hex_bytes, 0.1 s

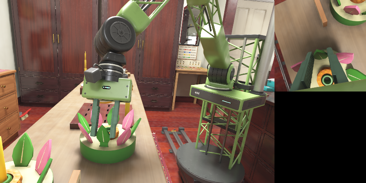R -66 210 363, -3 91 -41, -100 -1 5, 32. Base. Camera 1077, 2 25 97, 100 -7 0

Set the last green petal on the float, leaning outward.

7F280081D80080080099E800800800
